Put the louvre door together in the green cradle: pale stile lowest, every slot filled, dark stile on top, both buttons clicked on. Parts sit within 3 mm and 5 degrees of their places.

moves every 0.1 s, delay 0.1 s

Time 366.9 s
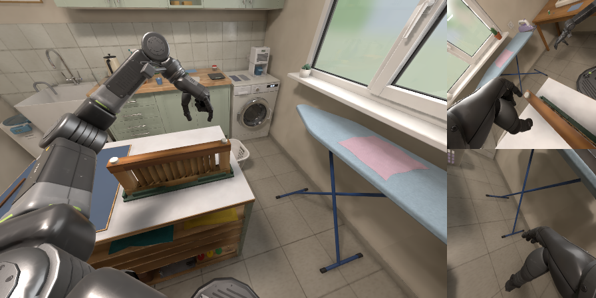C541 R611689243502600496561502579096t515488623i521606624m504606625r487607622l472604602e559618161 L477564366500600500401500510035t515488624i515418625m506457574r490460566l478461560e409554323 E520540

hold
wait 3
L502500500
hold
hold
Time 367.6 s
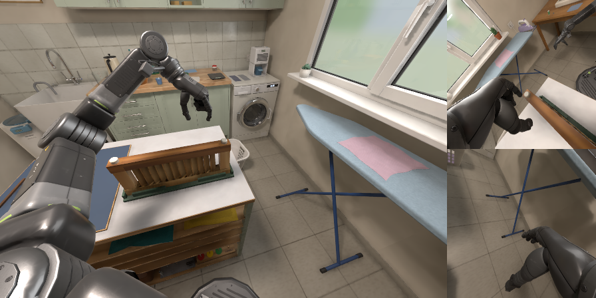C541 R611689243502600496561502579096t515488623i521606624m504606625r487607622l472604602e559618161 L477564365500600500401500510035t515488624i515418625m506457574r490460566l478461560e409554323 E520540

hold
hold
hold
hold
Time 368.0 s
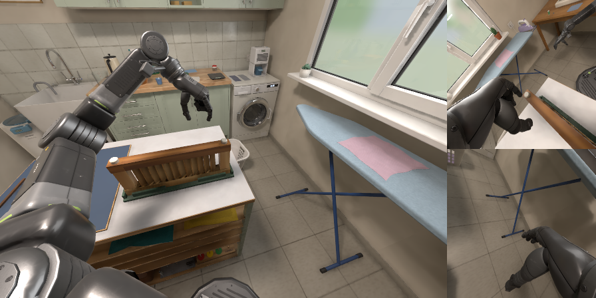C541 R611689243502600496561502579096t515488623i521606624m504606625r487607622l472604602e559618161 L478564365500600500401500510035t515488624i515418625m506457574r490460566l478461560e409554323 E520540

hold
hold
hold
hold
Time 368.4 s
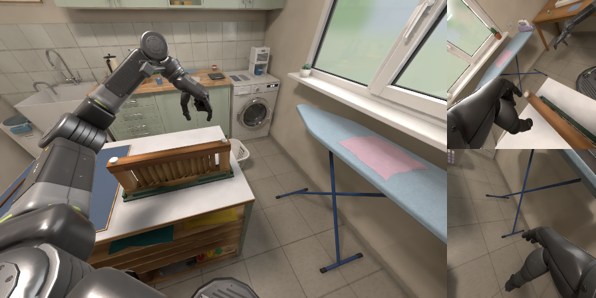C541 R611689243502600496561502579096t515488623i521606624m504606625r487607622l472604602e559618161 L478564365500600500401500510035t515488624i515418625m506457574r490460566l478461560e409554323 E520540

done
